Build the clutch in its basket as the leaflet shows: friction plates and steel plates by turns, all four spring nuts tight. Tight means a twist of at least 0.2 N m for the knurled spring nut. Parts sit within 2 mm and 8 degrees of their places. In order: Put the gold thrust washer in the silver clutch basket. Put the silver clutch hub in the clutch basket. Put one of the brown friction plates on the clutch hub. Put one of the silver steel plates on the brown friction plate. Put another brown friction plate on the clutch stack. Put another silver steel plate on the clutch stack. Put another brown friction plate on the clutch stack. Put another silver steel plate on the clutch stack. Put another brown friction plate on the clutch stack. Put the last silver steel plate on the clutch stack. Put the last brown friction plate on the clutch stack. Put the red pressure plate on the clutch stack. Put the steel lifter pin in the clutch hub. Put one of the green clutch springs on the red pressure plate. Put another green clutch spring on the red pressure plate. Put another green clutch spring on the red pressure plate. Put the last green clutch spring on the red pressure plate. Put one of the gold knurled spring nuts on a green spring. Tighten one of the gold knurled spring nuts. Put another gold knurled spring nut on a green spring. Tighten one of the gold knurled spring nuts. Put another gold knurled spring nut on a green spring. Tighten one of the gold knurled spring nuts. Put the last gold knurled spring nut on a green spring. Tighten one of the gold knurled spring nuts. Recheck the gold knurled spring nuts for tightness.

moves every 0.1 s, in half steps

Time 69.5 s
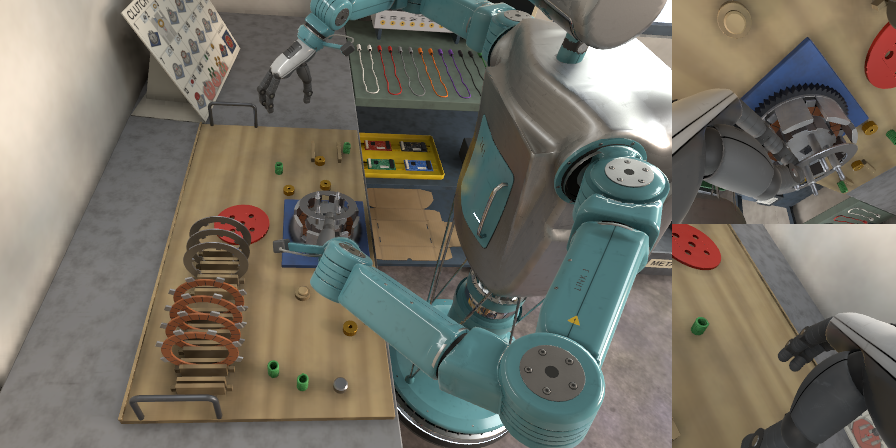C546 R485645484500600500411500454079t515500624i524594625m506594625e559599546 L510650394497499600489401498000t516459624i517446625m506455563e563609299

L500510500
L500514500
L500520500
L500520500
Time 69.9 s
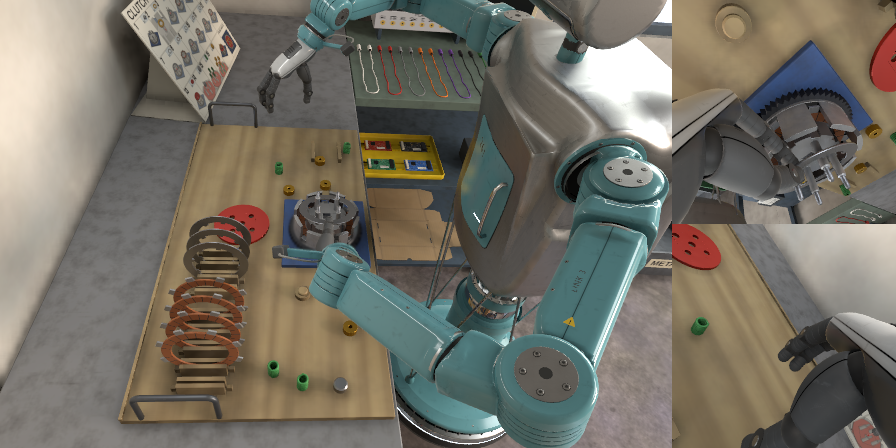C546 R485645484500600500411500454079t515500624i524594625m506594625e559599546 L510653394497498600489401498000t516459624i517446625m506455563e563611299

L500516500
L500510500t502490497i500507498
L500506500
hold
